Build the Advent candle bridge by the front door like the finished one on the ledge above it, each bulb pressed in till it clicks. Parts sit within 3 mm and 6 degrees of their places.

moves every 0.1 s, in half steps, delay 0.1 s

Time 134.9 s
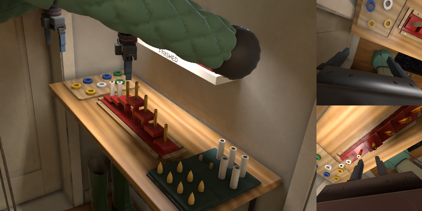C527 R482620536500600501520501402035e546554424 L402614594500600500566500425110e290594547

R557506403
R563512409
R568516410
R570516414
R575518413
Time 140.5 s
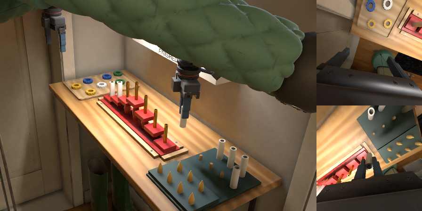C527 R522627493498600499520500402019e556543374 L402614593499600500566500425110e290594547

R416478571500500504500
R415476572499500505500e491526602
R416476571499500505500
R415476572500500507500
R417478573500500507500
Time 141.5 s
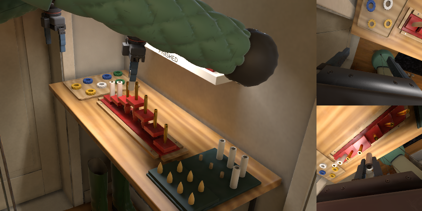C527 R482616536492600498520499402019e546554426 L402614594499600500566500425110e290594547

R479490588505500488500
R492498571505500488500
R502506536502500492500
R501512509
R501508497502500499500
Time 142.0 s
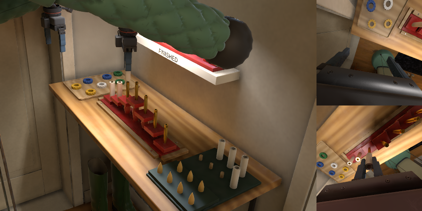C527 R479617551500600499520499402019e540553441 L402614594500600500566500425110e290594547

hold
R500498496
hold
hold
hold
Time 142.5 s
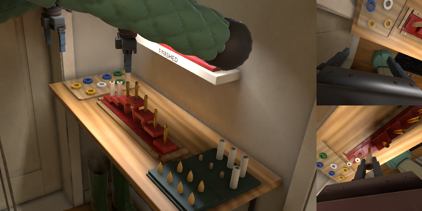C527 R479618551500600500520500402019e540554441 L402614594500600500566500425110e290594547

R502496496
R503496494
hold
hold
hold
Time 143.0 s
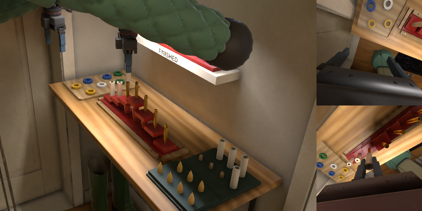C527 R479618551500600500520500402019e541554440 L402614594500600500566500425110e290594547

R499502498
R499506498
R501510497
R501510497
hold
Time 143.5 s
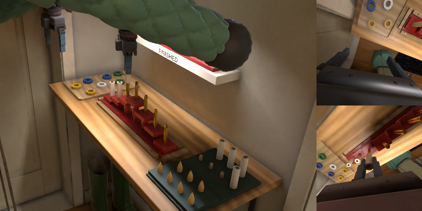C527 R479620551500600500520500402019e540555440 L402614594500600500566500425110e290594547

hold
hold
R501520497
R500544496
R500560496
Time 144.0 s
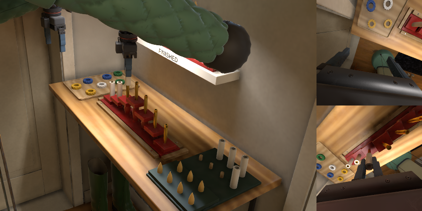C527 R479625551500600500520500402019e539557440 L402614594500600500566500425110e290594547

R501560497
R501548497
R501526497
R501512497
R500506496500500500517
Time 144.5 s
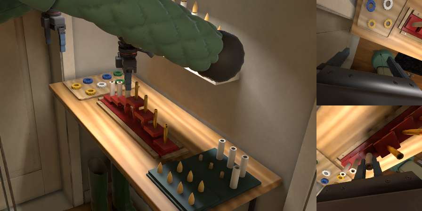C527 R479636551500600500520500402019e537561440 L402614594500600500566500425110e290594547

R500502496
hold
hold
R501494497
R501484497
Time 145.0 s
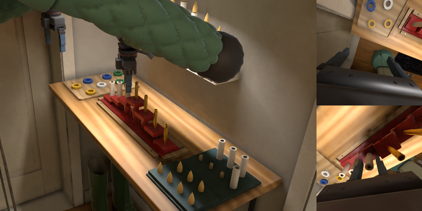C527 R479637551500600500520500402036e537561440 L402614594500600500566500425110e290594547

R505470497
R531454501501500497500
R561444497501498495500
R579448473502496492500
R580464443
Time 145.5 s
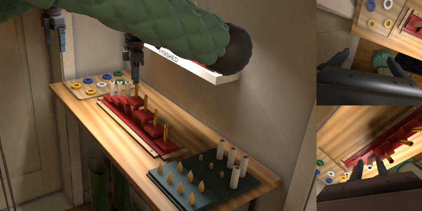C527 R490626549504600501521500402036e543554435 L402614594500600500566500425110e290594547

R573482419
R562500407
R556512401499502503500
R557514403499502505500
R556514405
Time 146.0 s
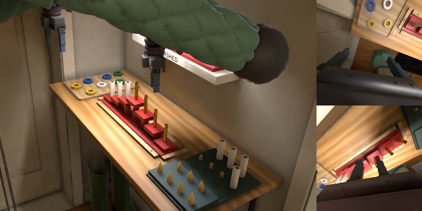C527 R507626526503600501521500402036e553549409 L402614593500600500566500425110e290594547

R559516406499502503500
R559516406
R563516404
R562516407
R561514410499498498500
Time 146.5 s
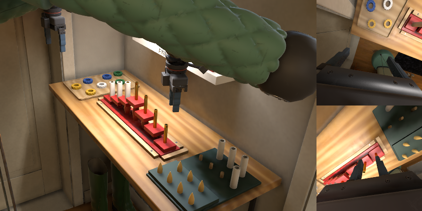C527 R524631501501600501520500402036e556544382 L402614593500600500566500425110e290594547

R566516409
R566518409501500497500
R567518411
R568516413500500500500
R570518416499500503500
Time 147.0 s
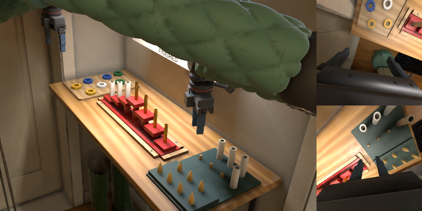C527 R542636477503600501521500402036e556537359 L402614593499600500566500425110e290594547

R572518417
R569518419498502501500
R567518420498502501500e493476456
R564520426e494478466
R551520441501500502500
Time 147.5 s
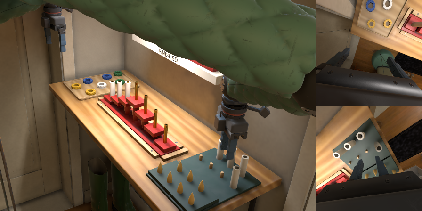C527 R561642456501600500520500402036e553529343 L403614593499600500566500425110e290594547

R528516465
R507510489
hold
hold
R497496499
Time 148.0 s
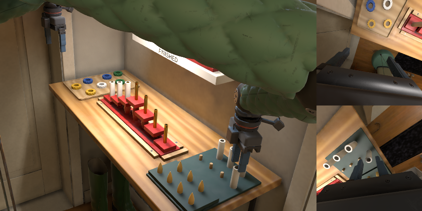C527 R565645451500600501520501402036e553529341 L403614593499600500566500425110e290594547

hold
hold
hold
R497496502
R493496504
hold
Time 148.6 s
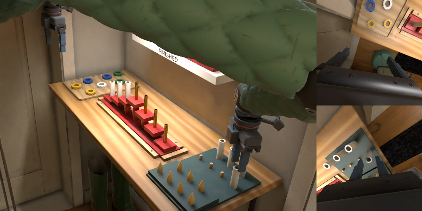C527 R564645452500600501520501402036e553529341 L403614593499600500566500425110e290594547

hold
hold
R497512499
R497528499
R497534499497500499500
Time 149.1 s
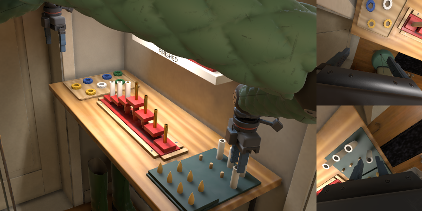C527 R564649452500600501520501402036e553530342 L402614593499600500566500425110e290594547

R499532498
R497524499500500500500
R497514499
hold
R497498499
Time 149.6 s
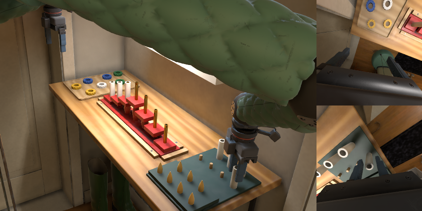C527 R564655452500600500520500402036e553533344 L403614593499600500566500425110e290594547

R497496499500500500482
hold
hold
hold
R497494499
R497480499
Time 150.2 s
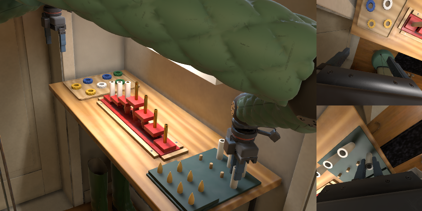C527 R564655452500600500520500402019e553533344 L403614593499600500566500425110e290594547

R497462499
R499446498
R495434503
R480430518
R464436534
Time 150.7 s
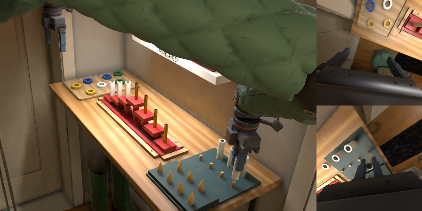C527 R564643452500600500520500402019e553528341 L402614593499600500566500425110e290594547

R450442549
R439448563
R433454568e515516558
R427456574e515518567
R427460574501500497500e514522573
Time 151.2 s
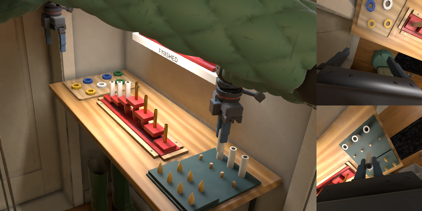C527 R549629468500600500520500402019e556530351 L402614593499600500566500425110e290594547

R424466576
R426470577500500500500
R427470578
R428470580
R425472582
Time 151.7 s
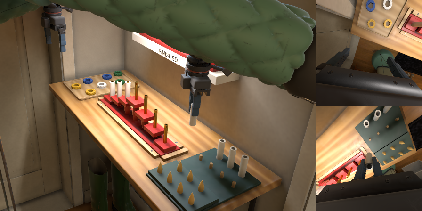C527 R530621489501600500520500402019e558537371 L402614593499600500566500425110e290594547

R427474581e500524604
R427474581
R427474581
R427476581
R427476581
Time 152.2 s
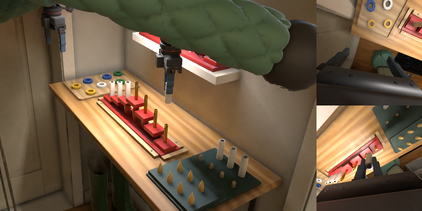C527 R511615511501600500520500402019e556543398 L402614594499600500566500425110e290594547

R430476579
R429478577
R432482574
R442488563
R454492549
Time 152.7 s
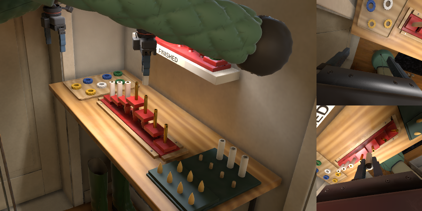C527 R492610533501600499520499402019e550547423 L402614594499600500566500425110e290594547

R475502526
R491510505
hold
R501500495
R501498497
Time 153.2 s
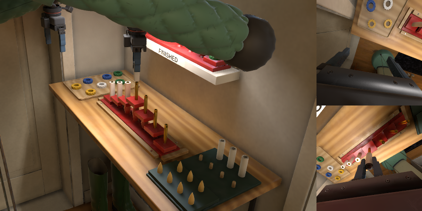C527 R488611538501600500520500402019e548548427 L402614594499600500566500425110e290594547

hold
hold
hold
R502498496
R505498493
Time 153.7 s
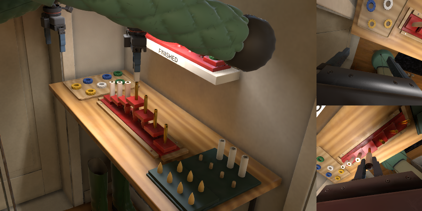C527 R487612538501600500520500402019e548548427 L402614594500600500566500425110e290594547

hold
hold
hold
hold
R499500498
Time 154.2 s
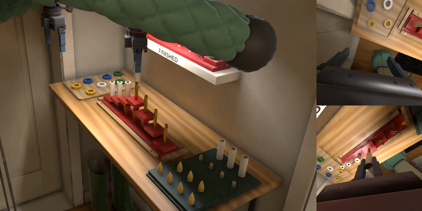C527 R488612537501600500520500402019e548548427 L402614594500600500566500425110e290594547

R499504498
R498508497
R498510497
hold
R501500497
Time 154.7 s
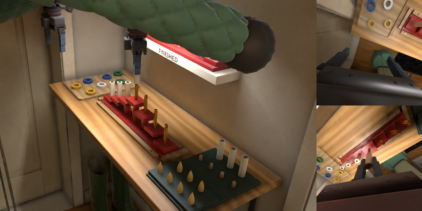C527 R488614537501600500520500402019e548549427 L402614594500600500566500425110e290594547

hold
hold
R500520496
R500546496501500502500
R500560496
R501560497
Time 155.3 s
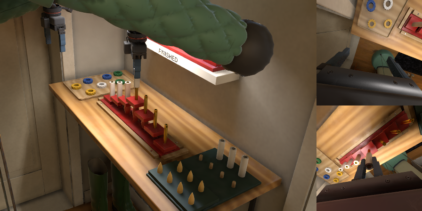C527 R488621537500600500520500402019e547553426 L402614594500600500566500425110e290594547

R501546497
R501530497
R501512497
R501504497500500500516
R501500497
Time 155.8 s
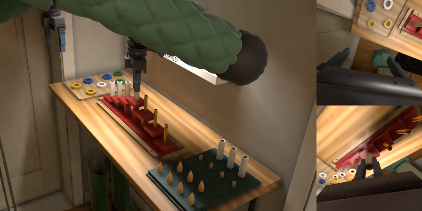C527 R488630537500600500520500402019e545556426 L402614594500600500566500425110e290594547

hold
hold
R499494498
R499484498
R495474496
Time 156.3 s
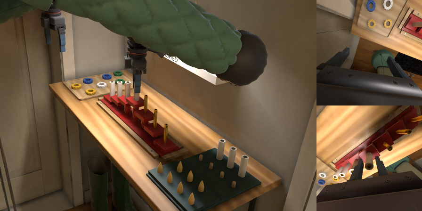C527 R488630537500600500520500402035e545556426 L402614594500600500566500425110e290594547

R481476490
R467486482500498500500
R468496461
R482504437
R506510414
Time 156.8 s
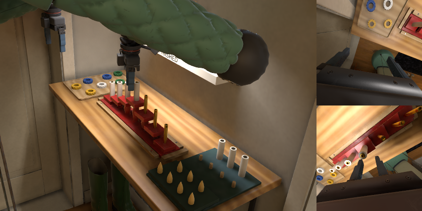C527 R482627530500600500521500402035e546556422 L402614594500600500566500425110e290594547

R527516402
R544520399
R554520402
R563520409
R570522416
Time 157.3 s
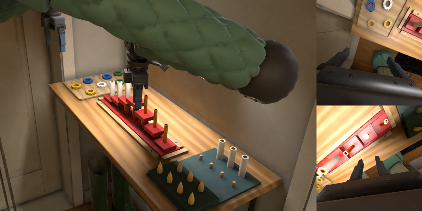C527 R493633505500600500521500402035e553553396 L402614593500600500566500425110e290594547

R579522425500502500500
R585524431
R588524440
R593524449
R600524457e506474458
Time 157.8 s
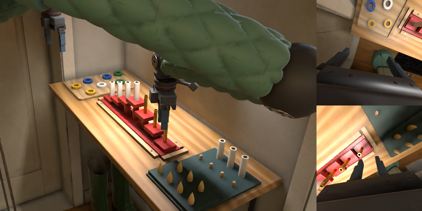C527 R517640487500600500520500402035e555546373 L402614593500600500566500425110e290594547

R601522467
R607518478
R605514486
R605508498
R602500509
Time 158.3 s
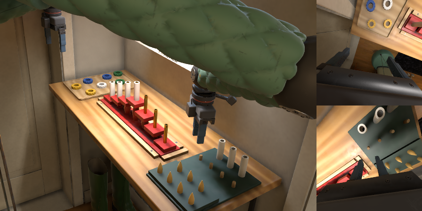C527 R545645482499600500520500402035e556541366 L402614593499600500566500425110e290595547

R585494516
R564494519
R535498512
R509502504
hold
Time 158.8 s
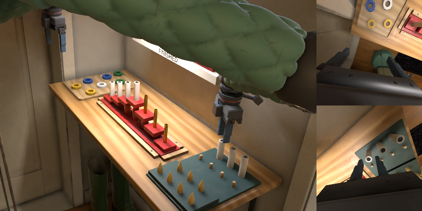C527 R560645486499600500520500402035e557540369 L403614593499600500566500425110e290595547

R497498499
hold
R497498499
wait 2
R496496500
R494496501
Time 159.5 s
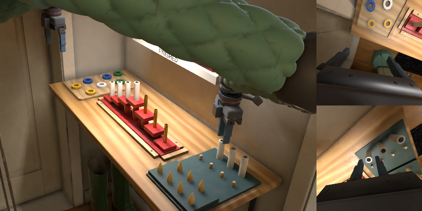C527 R560646486500600500520500402035e557540369 L402614593499600500566500425110e290595547

hold
hold
hold
R499512498
R499526498
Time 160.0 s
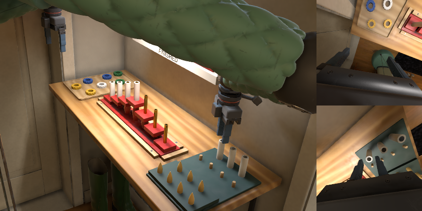C527 R559647486500600500520500402035e556541369 L402614593499600500566500425110e290595547

R497534499
R498532501
R497526499
R497514499
hold
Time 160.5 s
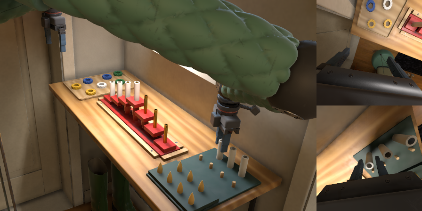C527 R559655486500600500520500402035e555545371 L403614593499600500566500425110e290595547

hold
R499496498499500498483
hold
R497498499500500500500
hold
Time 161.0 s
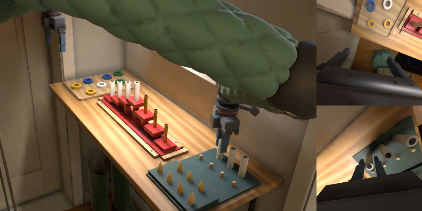C527 R559655486500600500520500402019e555545372 L402614593499600500566500425110e290595547

R497494499500500500497
R499480498
R499462498
R497444499500500500496e508478502
R494436497500500500508e508474498
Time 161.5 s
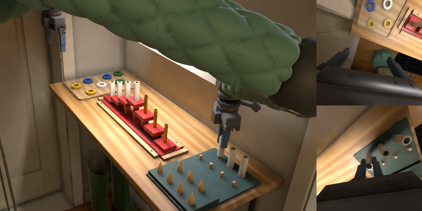C527 R559648486500600500520500402019e556541370 L403614593499600500566500425110e290595547

R484436477e505474481
R469446458499502503500e501476462
R446450455e500480463
R430452466e499486475
R419454487e501492495
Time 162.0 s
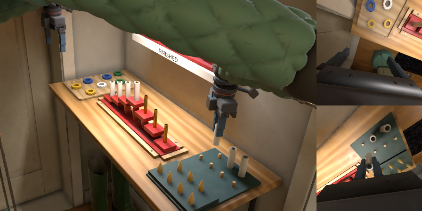C527 R549634478499600500519500402019e557534359 L402614593499600500566500425110e290594547

R411456505
R410460524
R412462539500500500500
R415466553
R417468564
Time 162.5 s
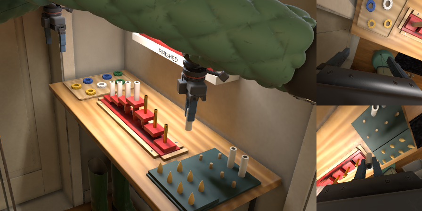C527 R526624485499600500519500402019e558536367 L402614594499600500566500425110e290594547

R423472572
R426472579e500524604
R430476584
R436478585
R438480589502498499500
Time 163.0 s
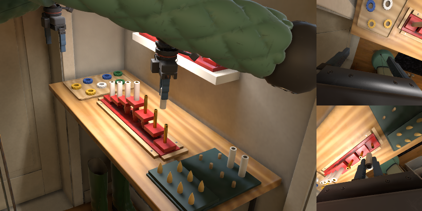C527 R507618507499600499519500402019e557542392 L402614594499600500566500425110e290594547

R444484583
R452488573
R464494558
R482504529
R492512507
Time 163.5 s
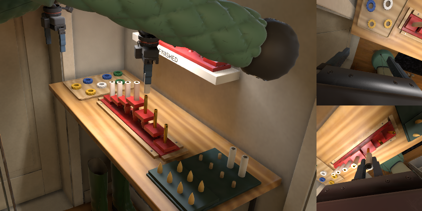C527 R496616524500600500520500402019e553547412 L402614594500600500566500425110e290594547

hold
R502502496
hold
hold
hold
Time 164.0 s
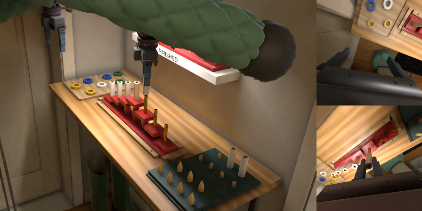C527 R497618524500600500520500402019e553547412 L402614594499600500566500425110e290594547

hold
R501496495
hold
hold
hold
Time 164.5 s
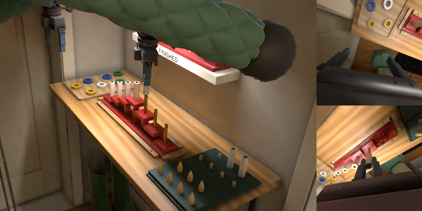C527 R497618524500600500520500402019e553547412 L402614594500600500566500425110e290594547

R501498497
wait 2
R501502497
R500506496
R498510497
R499510498
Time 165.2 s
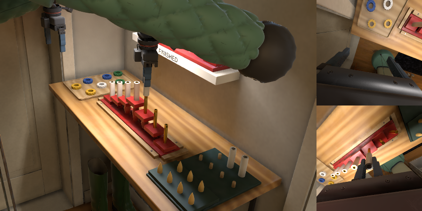C527 R497619524500600500520500402019e553548411 L402614594500600500566500425110e290594547

hold
hold
hold
R500520496
R500544496499500498500
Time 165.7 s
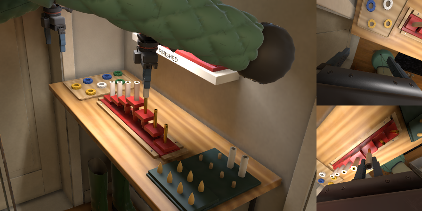C527 R497622524500600500520500402019e552549412 L402614594500600500566500425110e290594547

R500560496
R501560497
R501546497
R501530497
R499516498
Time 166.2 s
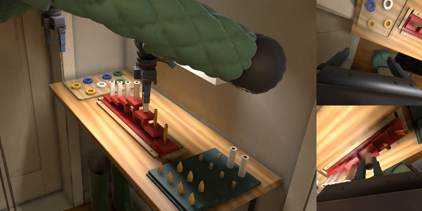C527 R497636524500600499520499402019e550555412 L402614594500600500566500425110e290594547

R499506498500500500516
hold
hold
hold
R501496497
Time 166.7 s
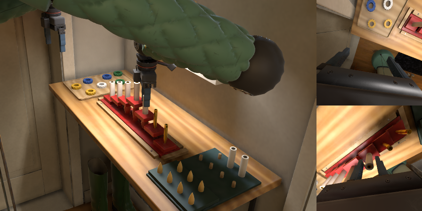C527 R497637524500600499520499402035e549555412 L402614594500600500566500425110e290594547

R501484497
R502472496
R518470499502502499500
R537476497
R552484477
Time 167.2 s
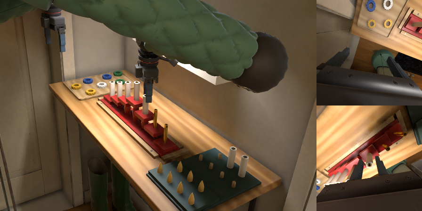C527 R501632524501600500519500402035e551552411 L402614594500600500566500425110e290594547

R557490451501500497500
R564494426
R565498412501500497500
R561502405501500497500
R562506402
